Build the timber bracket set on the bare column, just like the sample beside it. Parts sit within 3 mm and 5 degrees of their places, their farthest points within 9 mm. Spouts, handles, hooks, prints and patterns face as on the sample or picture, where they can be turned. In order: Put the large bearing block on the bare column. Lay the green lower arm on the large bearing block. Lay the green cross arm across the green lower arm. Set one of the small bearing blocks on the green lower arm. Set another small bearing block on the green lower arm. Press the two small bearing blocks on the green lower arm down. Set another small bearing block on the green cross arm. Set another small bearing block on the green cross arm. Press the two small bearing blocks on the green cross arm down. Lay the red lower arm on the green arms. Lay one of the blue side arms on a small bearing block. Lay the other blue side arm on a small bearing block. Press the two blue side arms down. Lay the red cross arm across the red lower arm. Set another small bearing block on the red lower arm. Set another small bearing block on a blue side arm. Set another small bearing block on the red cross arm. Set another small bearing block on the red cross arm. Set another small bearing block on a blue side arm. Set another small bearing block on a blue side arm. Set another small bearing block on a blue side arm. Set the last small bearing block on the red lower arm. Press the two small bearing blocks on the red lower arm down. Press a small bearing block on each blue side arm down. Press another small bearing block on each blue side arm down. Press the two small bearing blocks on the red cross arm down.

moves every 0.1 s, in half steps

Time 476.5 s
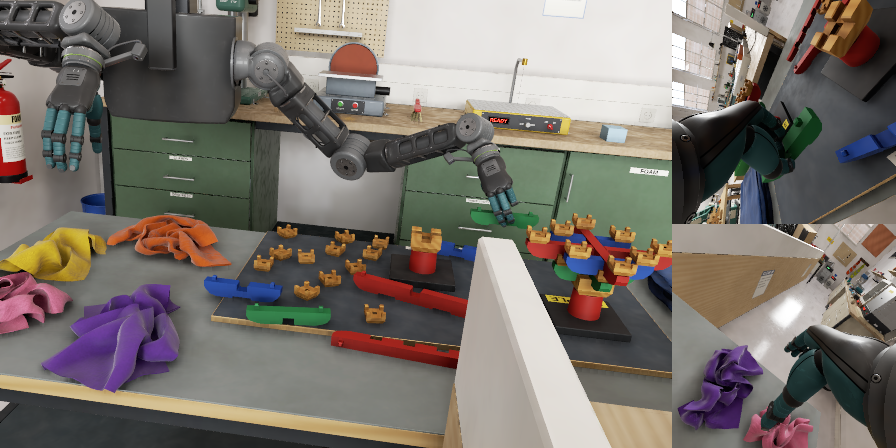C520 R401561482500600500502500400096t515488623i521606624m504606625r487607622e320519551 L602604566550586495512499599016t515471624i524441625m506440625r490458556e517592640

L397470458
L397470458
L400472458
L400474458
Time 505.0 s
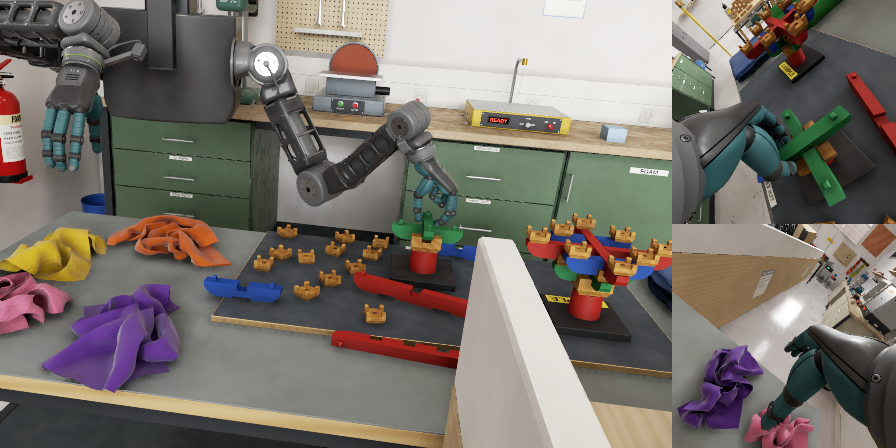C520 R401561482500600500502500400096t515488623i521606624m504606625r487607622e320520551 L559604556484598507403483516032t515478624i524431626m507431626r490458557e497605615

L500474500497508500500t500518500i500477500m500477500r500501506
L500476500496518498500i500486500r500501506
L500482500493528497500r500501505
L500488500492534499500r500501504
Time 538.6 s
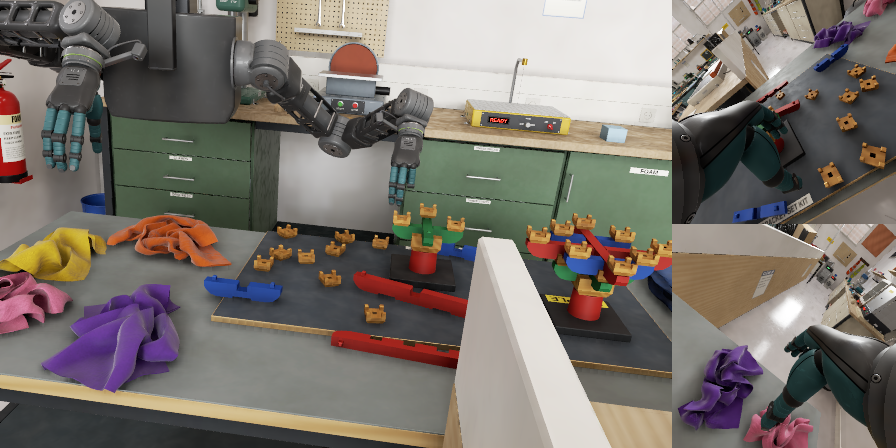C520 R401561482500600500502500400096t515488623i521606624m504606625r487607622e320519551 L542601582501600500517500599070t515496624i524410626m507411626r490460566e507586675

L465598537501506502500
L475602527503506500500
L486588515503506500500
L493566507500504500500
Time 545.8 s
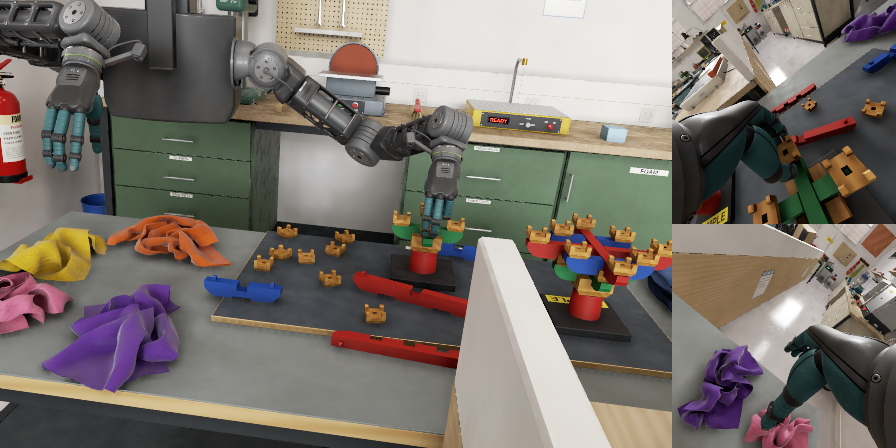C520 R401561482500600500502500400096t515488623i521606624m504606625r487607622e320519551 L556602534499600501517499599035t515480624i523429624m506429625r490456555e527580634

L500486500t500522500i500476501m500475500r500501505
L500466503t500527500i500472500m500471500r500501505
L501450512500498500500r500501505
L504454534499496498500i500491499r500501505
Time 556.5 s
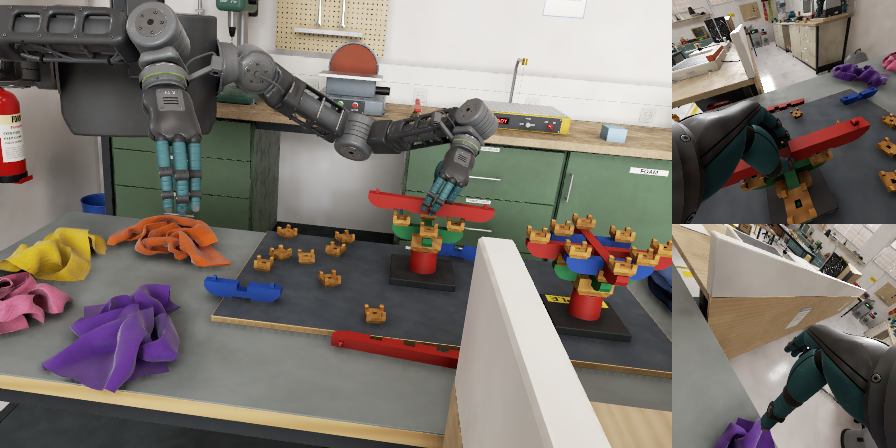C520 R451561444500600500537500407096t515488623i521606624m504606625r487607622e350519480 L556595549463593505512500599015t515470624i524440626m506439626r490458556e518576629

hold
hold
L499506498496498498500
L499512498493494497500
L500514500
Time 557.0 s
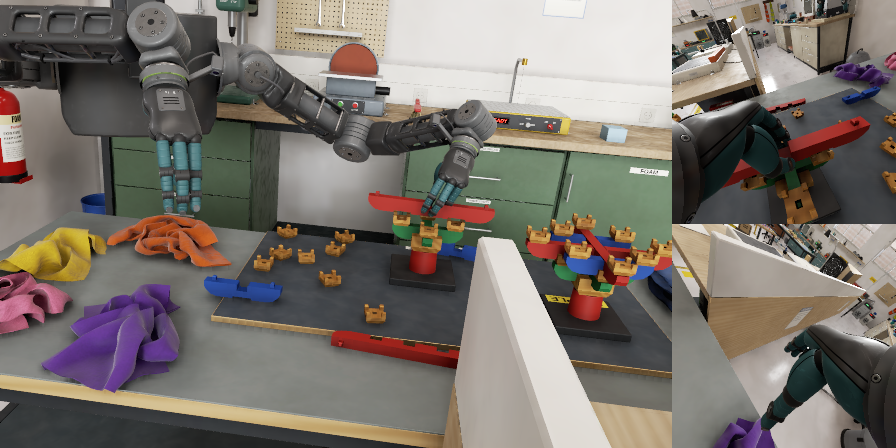C520 R451561444500600499537500407096t515488623i521606624m504606625r487607622e351519480 L556595548464593503511501599015t515470624i524440626m506439626r490458556e517578629

L500512500497498500500
L503508500
L501508502500500500500
hold
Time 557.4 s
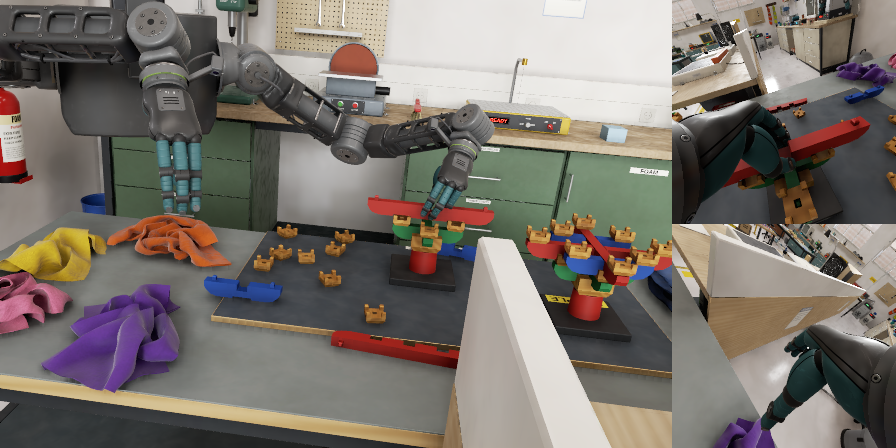C520 R451561444500600499537500407096t515488623i521606624m504606625r487607622e350519480 L556598548465594501510503599015t516470624i524440626m506439626r490458556e516579629

hold
hold
L498508501t502478493i498512496m500510495r500499501
L498510501t504466485i496518492m499517491
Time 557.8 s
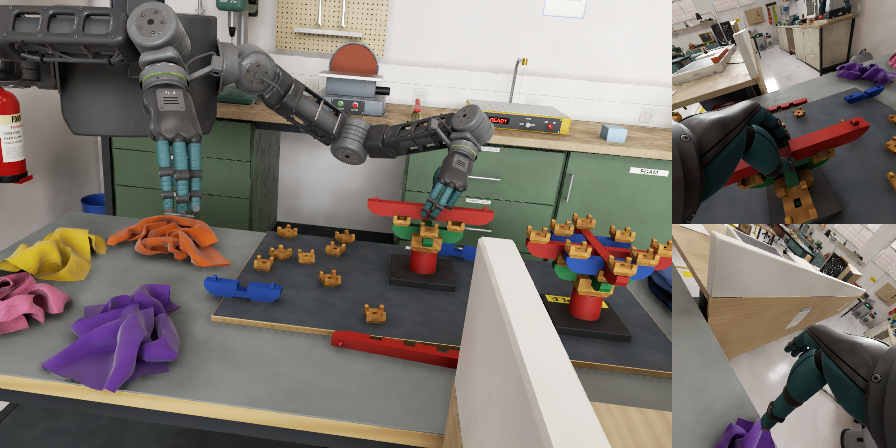C520 R451561444500600499537500407096t515488623i521606624m504606625r487607622e350519480 L556598548465594501510503599014t516470624i524440626m507440625r490457556e516579629

L498516501t505460480i496521490m499519489
L500518503503500500500i496522491
L500520503r500500499
L497516502t504461481i495520492m495518491
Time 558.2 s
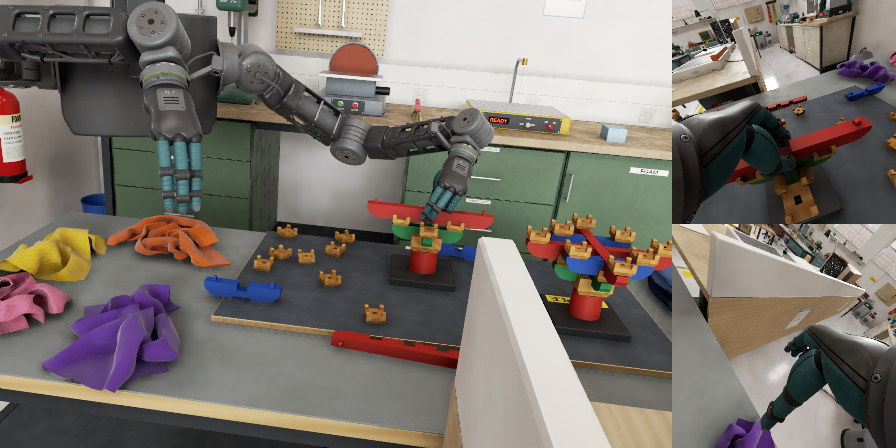C520 R451561444500600499537500407096t515488623i521606624m504606625r487607622e350519480 L557600549464593501510502599013t517469624i525441626m511440625r490457556e516579630

L497516502t503464484i495519492m495517492
Lt502467485i495518492m494516492
Lt501470487i494516493m494515493
Lt502472489i495516494m496514493
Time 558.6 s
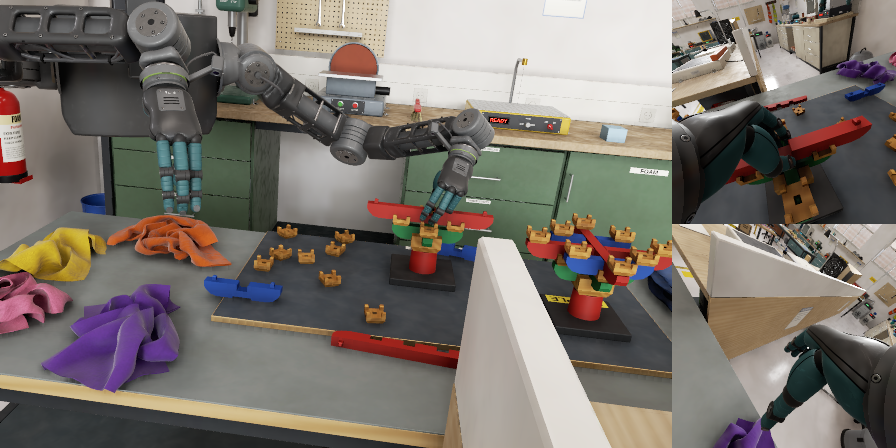C520 R451561444500600499537500407096t515488623i521606624m504606625r487607622e350519480 L557600549464593501510502599014t517469624i525440626m505439625r490457556e516579629

Lt502473489
L497512502t501486496i498508498m501507497
L498506501t500501500i502501500m500501500
L500502500500500500500t500502500i502498500m500498500
L500500500t500504500i501497499m499496500
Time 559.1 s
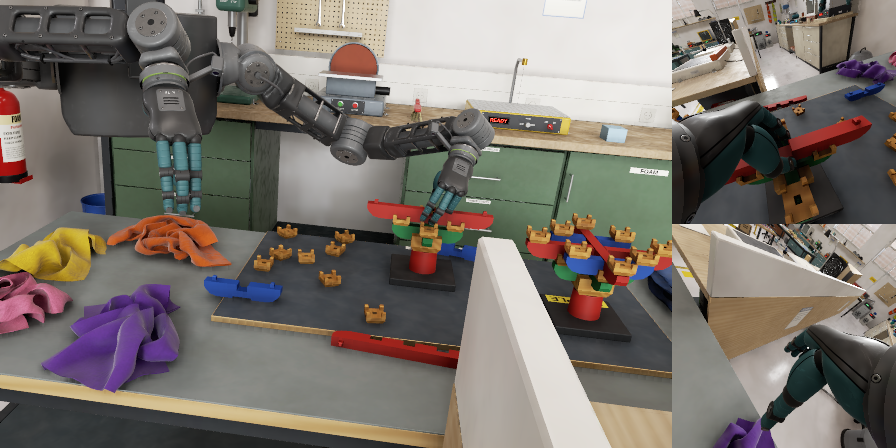C520 R451561444500600499537500407096t515488623i521606624m504606625r487607622e350519480 L557600549464593502510502599017t517471624i526439626m506438626r490457556e516579629

L500492500t499509500i501489499m500490500r500501502
L500482500t499519500i499478499m500480500r500501505
L502458503499502496500t499515500i499483500m501484500r500501506
L507432510498504494500t499509500i498491500r500501505
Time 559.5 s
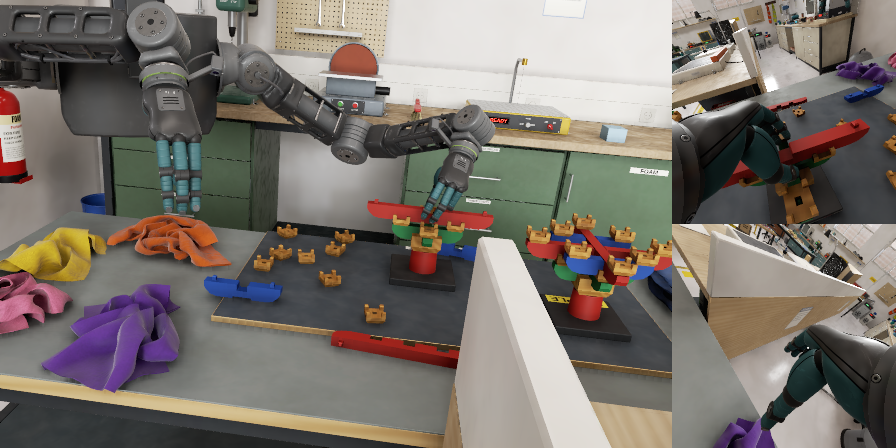C520 R451561444500600500537500407096t515488623i521606624m504606625r487607622e351519480 L557598549464593501510502599045t516483624i526423625m506423626r490458559e516578629

L524422530497508490500r500501505
L545436554497510485500r500501504
L563462575496510483500
L572492584497510485500
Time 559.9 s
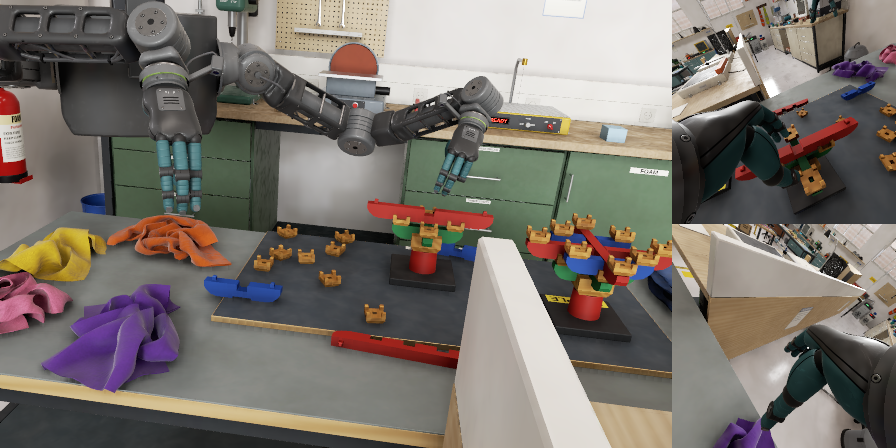C520 R451561444500600499537500407096t515488623i521606624m504606625r487607622e350519480 L565584558474597501517504599055t515488624i524419625m506418625r490459565e519573631

L572522584498512484500t500499500
L567546578498512484500
L555572567497512482500
L541592552499512481500e488514514
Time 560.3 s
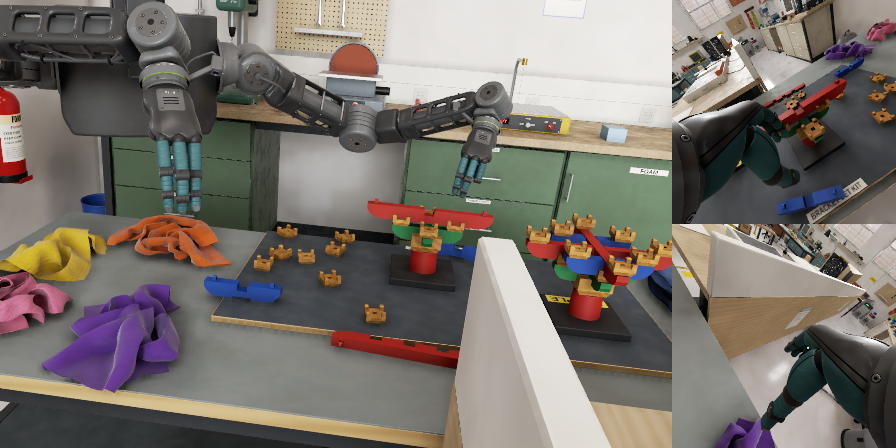C520 R451561444500600500537500407096t515488623i521606624m504606625r487607622e350519480 L579592574485599500525504597054t515488624i524419625m506418625r490459566e519572633

L527606535500512483500e483520514
L518612522500512483500
L511604512498510484500
L505586507500508486500
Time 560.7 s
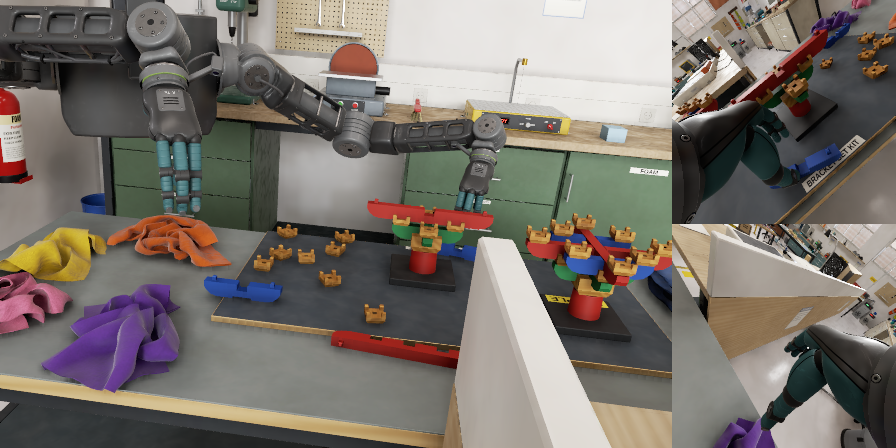C520 R451561444500600500537500407096t515488623i521606624m504606625r487607622e351520480 L583611579495600501532501595054t515488624i524419625m506418625r490459566e516577634

L501558502500506490500
L500534500
L500514500
L500506500
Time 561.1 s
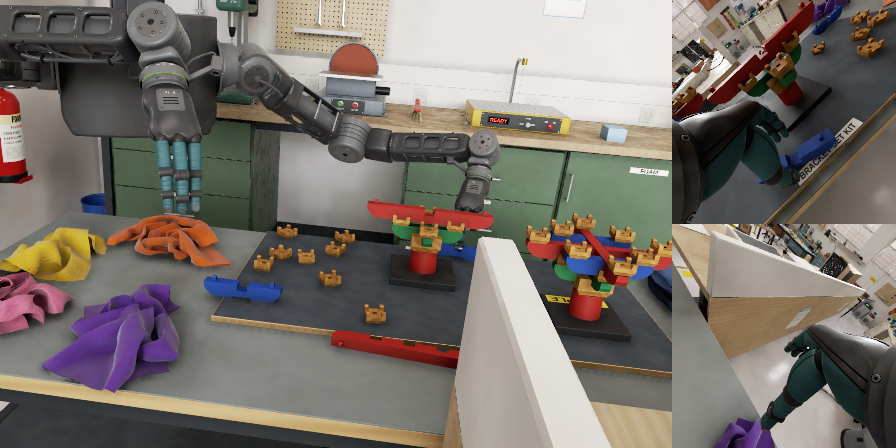C520 R451561444500600499537500407096t515488623i521606624m504606625r487607622e351520480 L583622580500600501536499593054t515488624i524419625m506418625r490459566e514579634

hold
hold
hold
L502524499t500488500i500512500m500512500
L502546499
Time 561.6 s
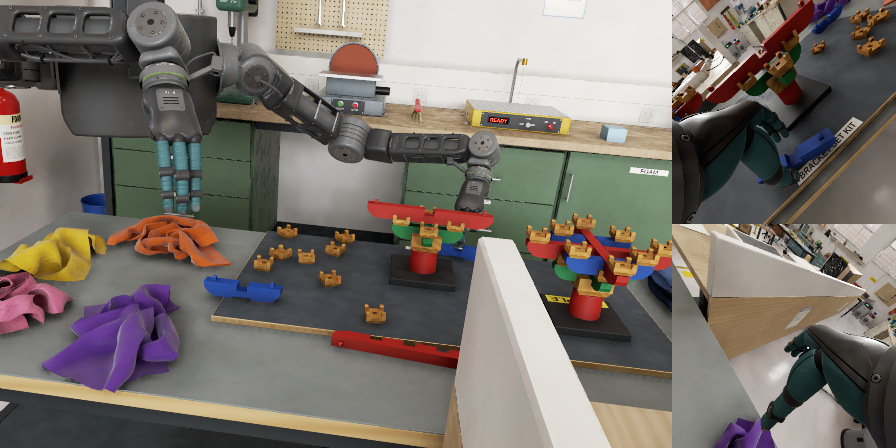C520 R451561444500600500537500407096t515488623i521606624m504606625r487607622e351520480 L583622580500600501536499593054t515487624i524419625m506418625r490459566e514579634

L499550498t500489500i500512500m500512500
L499532498t500490500i499513500m500513500
L502518499t500491500i500511500m500512500
Lt500490500i500506500m500506500
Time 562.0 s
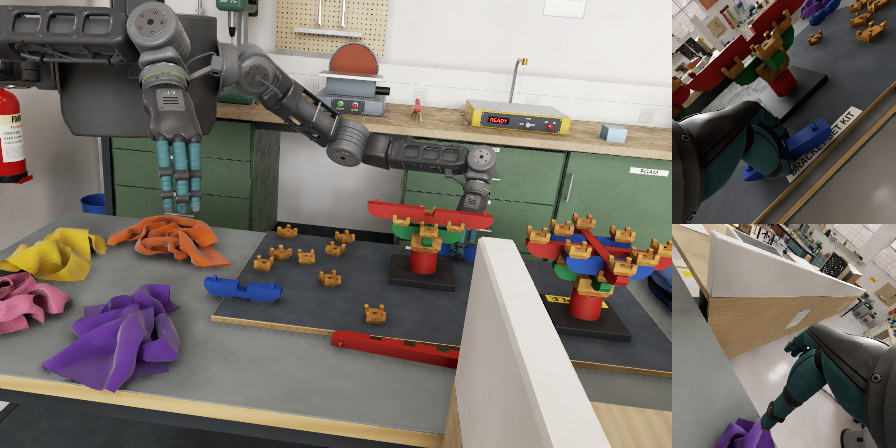C520 R451561444500600499537500407096t515488623i521606624m504606625r487607622e351520480 L584630580500600501536499593022t515473625i524436626m506436626r490459566e513581632

L500504500t500501500
L498500501t500496499i499503499m500502499
L498492501t501493497i499506498m500505497r500500497
L500478500t501488496m500506497
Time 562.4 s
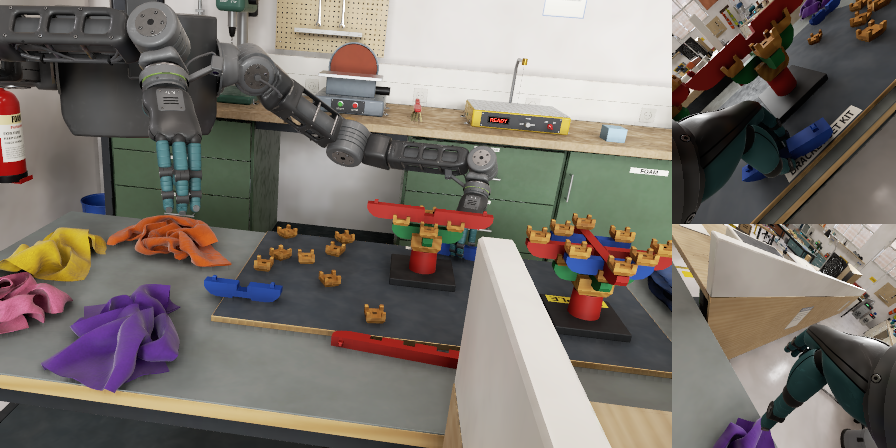C520 R451561444500600500537500407096t515488623i521606624m504606625r487607622e351520480 L583631580500600501536499593017t515471625i524439626m507439625r490459565e513581633

L500450500i499506498r500500497
L499426498t501488497i499507498m499506498r500500497
L496404498500498500500
L491394494500494500500r500500497
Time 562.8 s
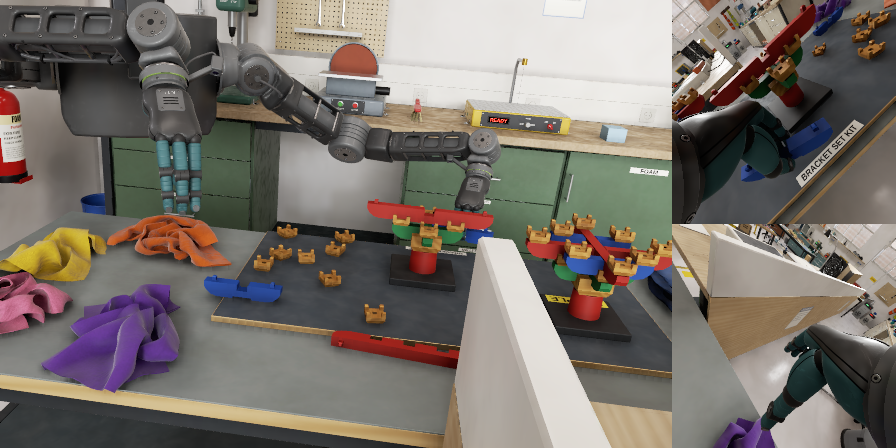C520 R451561444500600500537500407096t515488623i521606624m504606625r487607622e350520480 L583617580500600501535499594015t515471624i524440626m506440625r490459561e514579635

L483392490498488501500e504482517
L473396482500486503500r500499497
L458410471501484502500
L440430459500484500500
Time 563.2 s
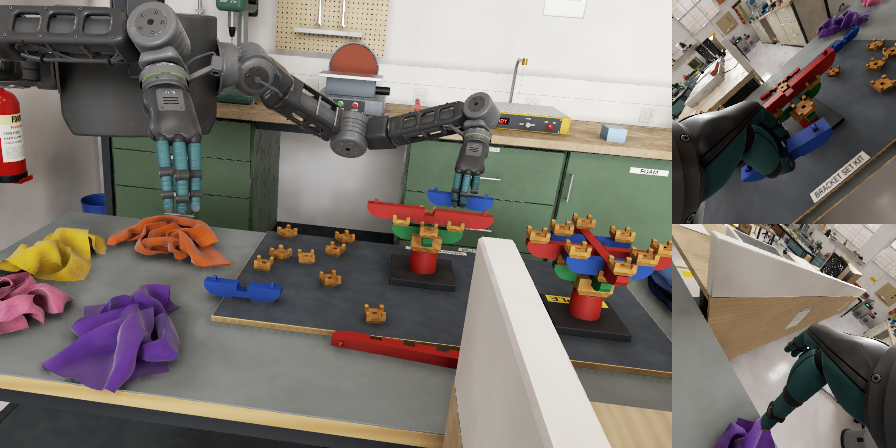C520 R451561444500600500537500407096t515488623i521606624m504606625r487607622e350519480 L579599577500600500528500596015t515471624i524440626m506440625r490459558e514576637

L421464448500482500500m500505498r499499498
L415492442498484501500
L428508450498486501500
L449512465498490501500
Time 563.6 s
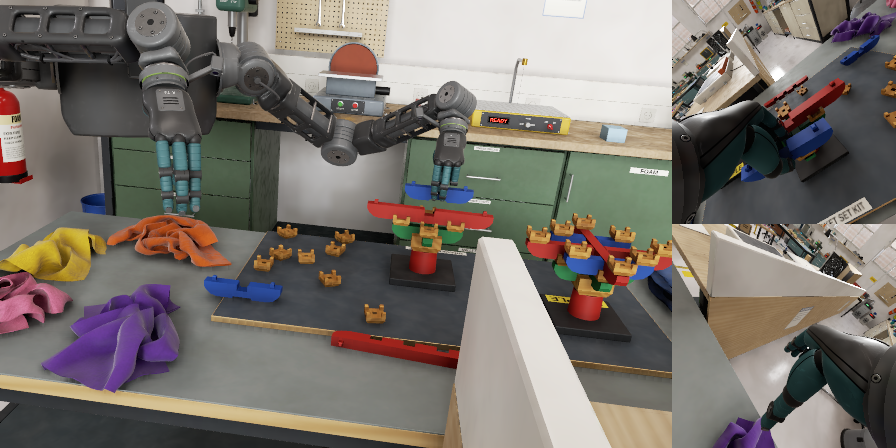C520 R451561444500600500537500407096t515488623i521606624m504606625r487607622e351519480 L563593565500600501516499599015t515471624i524440626m506440625r489458556e508583639

L472510481
L487508492
L498506497
hold
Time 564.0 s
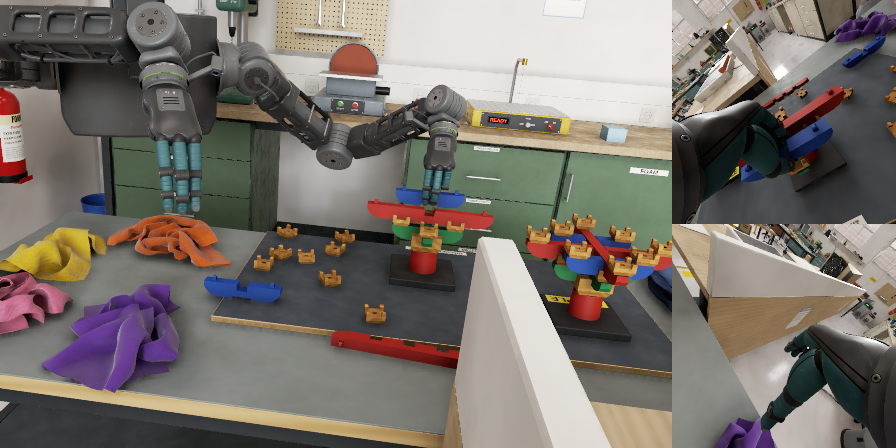C520 R451561444500600499537500407096t515488623i521606624m504606625r487607622e351519480 L559595563500600500513500599015t515471624i524440626m506440625r489458556e506585639

hold
hold
L500506500498500501500
L500514500
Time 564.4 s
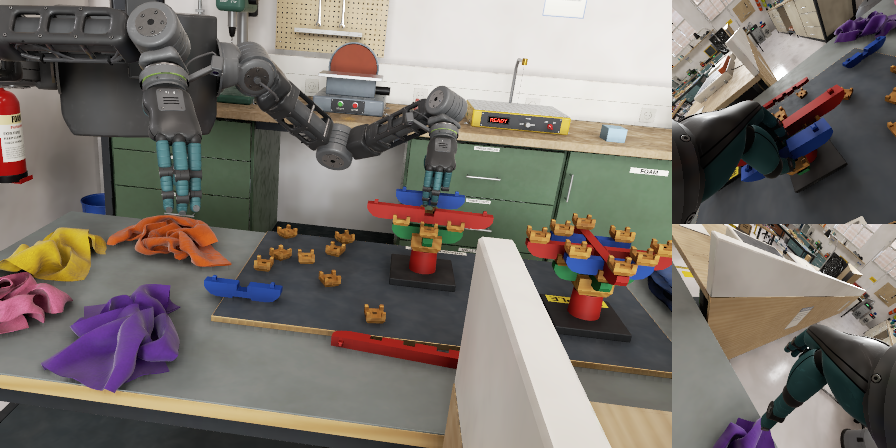C520 R451561444500600499537500407096t515488623i521606624m504606625r487607622e350519480 L559595562500600500513500599015t515471624i524440626m506440625r489458556e506586639

L499516498498500501500
L500512500
hold
L501504502
hold
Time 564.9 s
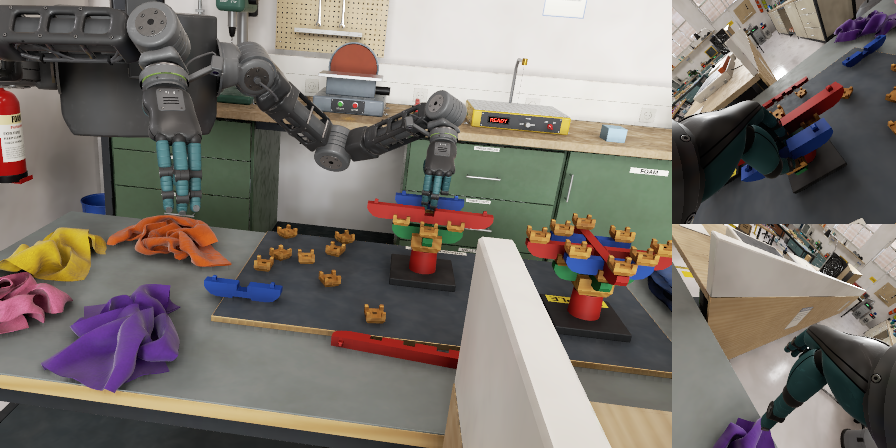C520 R451561444500600499537500407096t515488623i521606624m504606625r487607622e350519480 L559597562499600499514501599015t515471624i524440625m506440625r489458556e505587639

hold
L500502500t501494498i499503499m500502499
L500500500t500499500i500501500m500501500
Lt500502500i500498500m500498500
L500498500t500504500i500495500m500496500
L500488500t500510500i501486500m500487500r500501502
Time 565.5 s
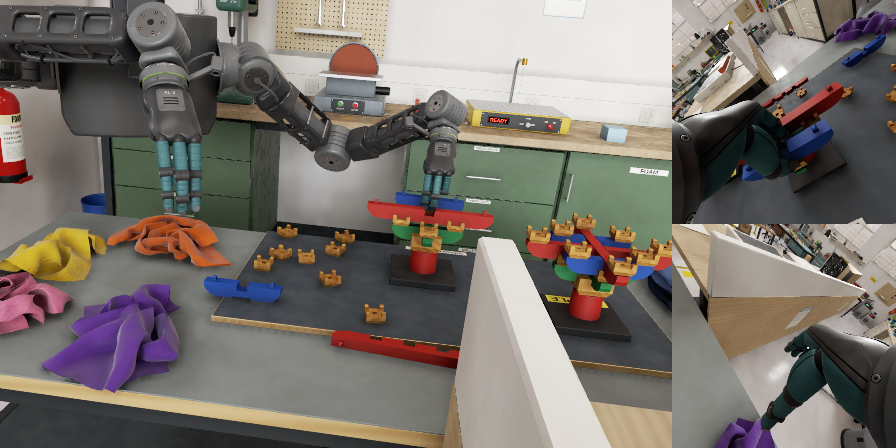C520 R451561444500600500537500407096t515488623i521606624m504606625r487607622e351519480 L559597562499600499513501599022t515474624i524437625m506437625r489458556e505587639

L500474500t500518500i500477500m500479500r500501505
L499446498t500512500i499483500m500484500r501502508
L491422494i499492500
L470412485r500501505
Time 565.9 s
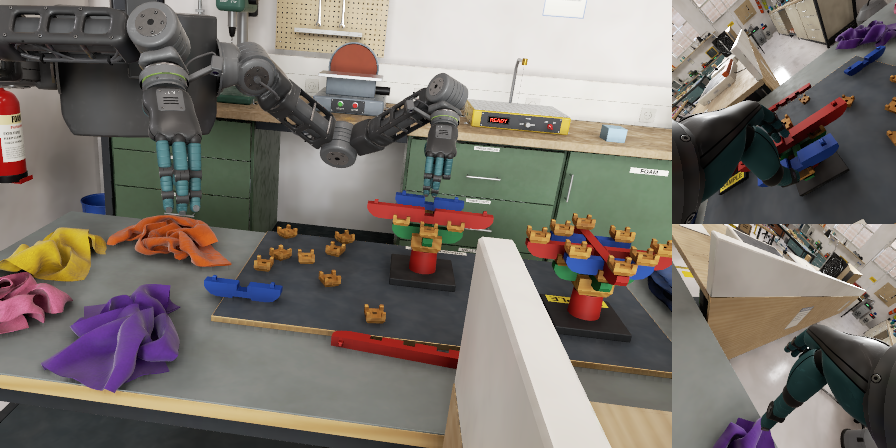C520 R451561444500600499537500407096t515488623i521606624m504606625r487607622e350519480 L558585561500600499513501599054t515488624i524418626m506419625r490460564e508584638

L446420472e524474495
L421452458r500500502
L408486450
L401518447
